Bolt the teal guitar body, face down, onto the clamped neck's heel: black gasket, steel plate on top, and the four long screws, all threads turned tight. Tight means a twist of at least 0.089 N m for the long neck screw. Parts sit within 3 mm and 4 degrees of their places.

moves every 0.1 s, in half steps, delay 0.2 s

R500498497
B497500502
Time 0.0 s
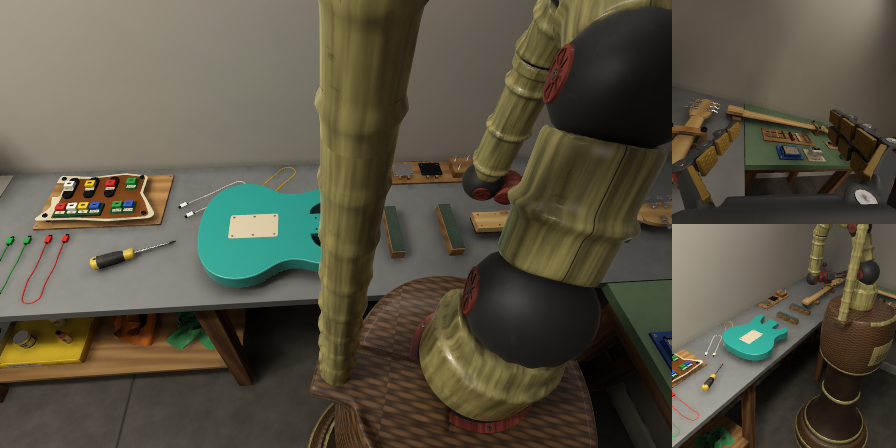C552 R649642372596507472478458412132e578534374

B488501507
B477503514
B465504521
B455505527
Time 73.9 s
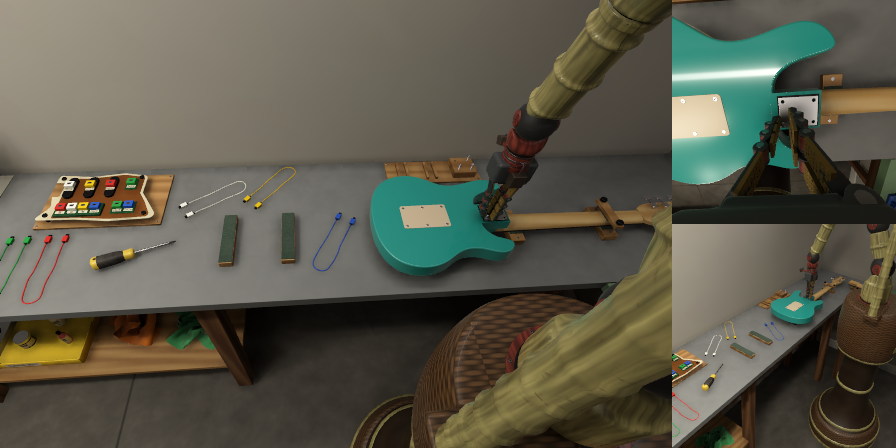C552 R606681409500600500600500506017e600519362

R499486496502496500500
R499470496502488500500
R502460502500462500500
R504458511500428500503
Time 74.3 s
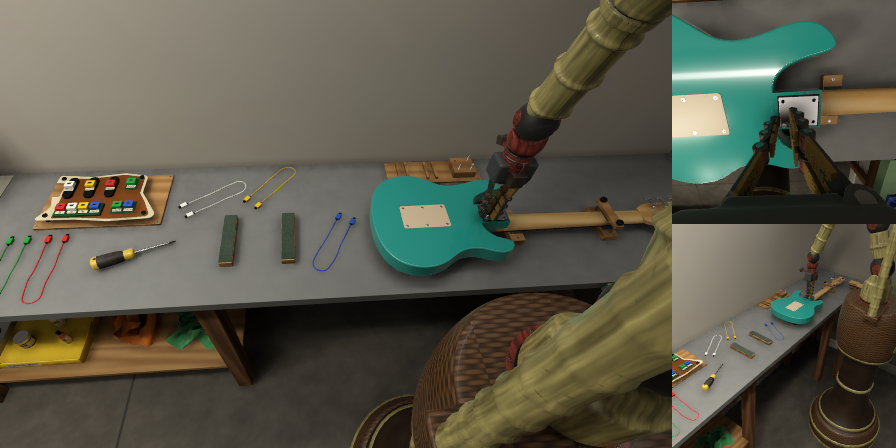C552 R606680409500600500600500508017e600518361

R506470532500406500500
R510486553500396500506
R513498568500392500500
R515500570500390500508
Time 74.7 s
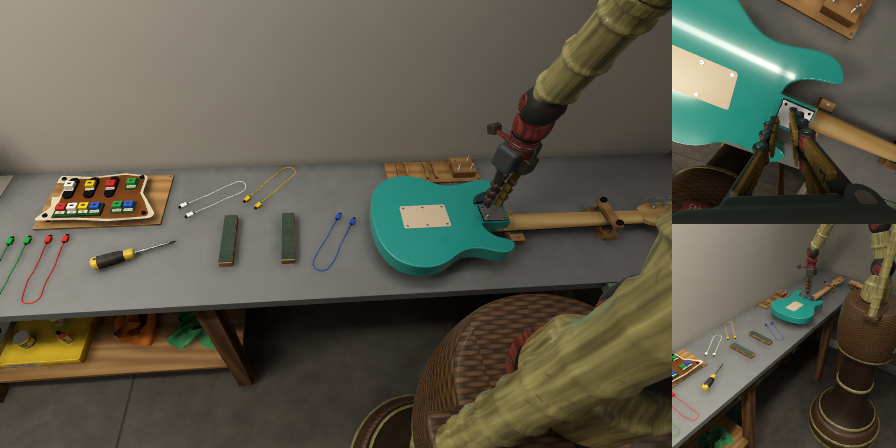C552 R607673412500600501586499551017e600514358

R513498568500390500500
R513496568500392500503
R511496567500392500500
R513496568502390500503
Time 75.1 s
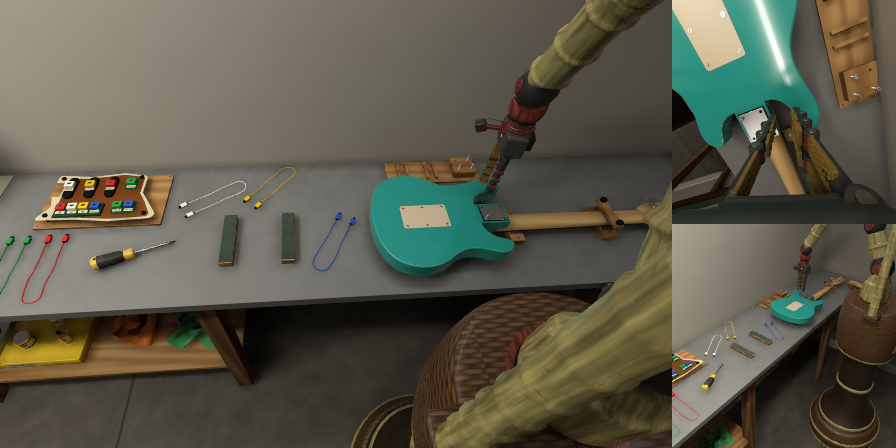C552 R610673429500600500514500599026e601520365

R513496568502390500500
R513496570502390500500
R509502569502396500500
R507508571504406499500
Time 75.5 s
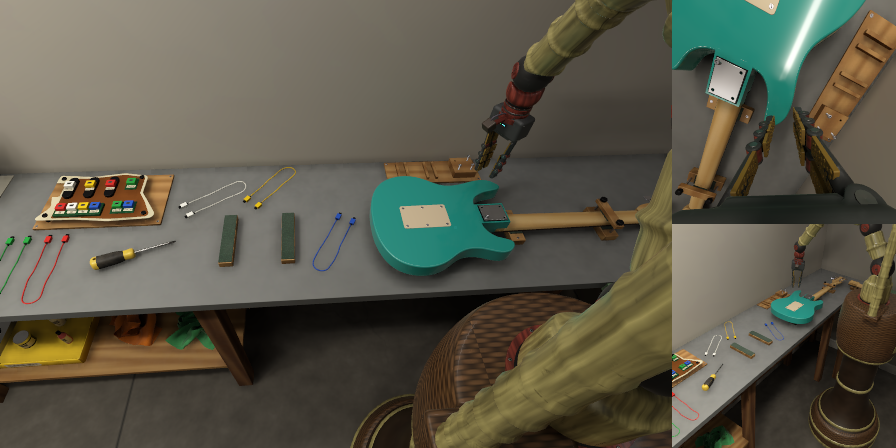C552 R613673444500600500438500579030e602527372

R505514570506420499500
R501520571509434498503
R497528571511446498500
R493530570513456498500
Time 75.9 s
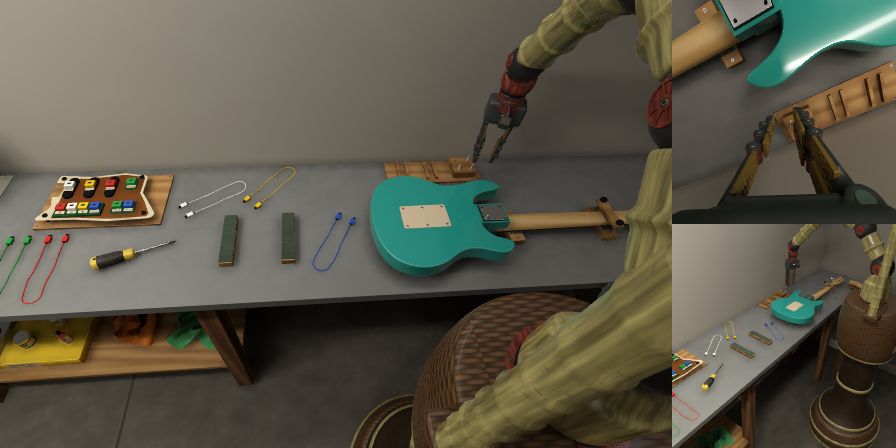C552 R614675458500600502405500531030e603536379

R495526558510466500500
R496518540508476500500
R498506520506488499500
R499498504504496499500
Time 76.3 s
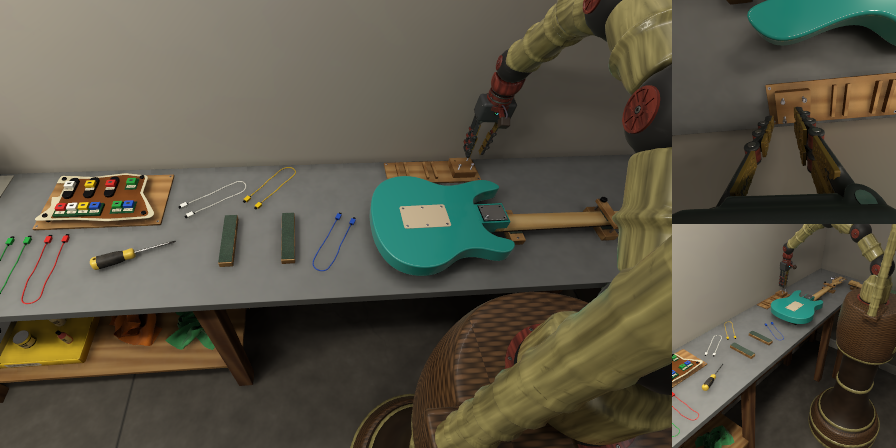C552 R613682474499600508400500495033e603547386

R500496498
R498496498502500500500
hold
hold
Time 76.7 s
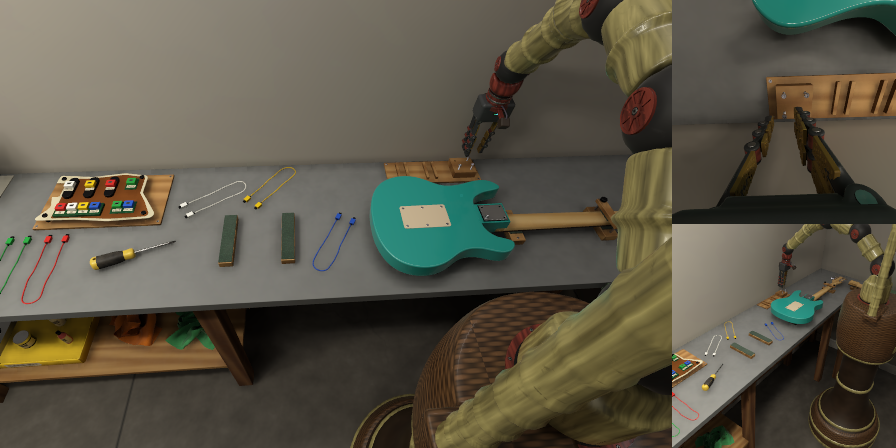C552 R613683476499599510400500491033e603549386

hold
hold
R501496496
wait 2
R498508498500500500491
